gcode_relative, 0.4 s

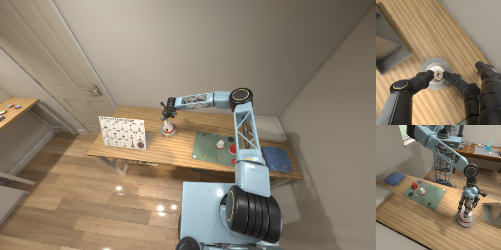R 796 429 230, 36 32 -88, 72 -70 4, 16, tips 0 -21 175, 30 95 177, 0 18 178, -30 95 177. Camera 16 206 1090, 63 2 -78, 3 -100 0

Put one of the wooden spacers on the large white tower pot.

G91 G1 X0.2 Y-0.3 Z-40.1 A0.0 B0.0 C0.0 S1.2
